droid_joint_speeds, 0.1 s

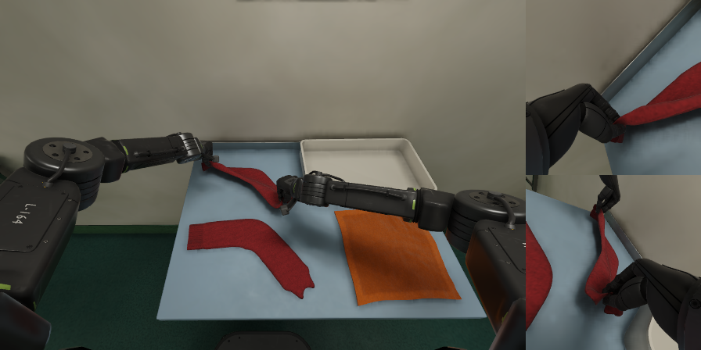R joints 59 35 -93 96 26 -45 58, 525 -64 57, 5 3 -100, 89 46 6, 0, tips 13 30 105, 21 40 105, 3 40 106, -10 38 103, -23 40 92. L joints 77 24 -120 55 56 -23 62, 682 190 55, 6 0 -100, -99 10 -6, 1, tips 13 -24 104, 15 -38 104, 3 -37 104, -10 -38 103, -24 -40 92. Torso joints 829. Base. Head 0 52. Camera 130 0 673, 62 0 -78, 0 -100 0

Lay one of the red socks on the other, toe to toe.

[0.00, -0.01, 0.01, -0.01, 0.01, 0.00, -0.01, 1.00, 0.000, 0.000, 0.000, 0.000, 0.000, 0.000, 0.000, 0.000, 0.000, 0.000, 0.000, 0.000, 0.000, 0.000, 0.000, -0.01, 0.00, 0.02, 0.00, -0.01, -0.01, 0.00, 1.00, 0.000, 0.000, 0.000, 0.000, 0.000, 0.000, 0.000, 0.000, 0.000, 0.000, 0.000, 0.000, 0.000, 0.000, 0.000, 0.000, 0.000, 0.000, 0.00, 0.00, 0.00]
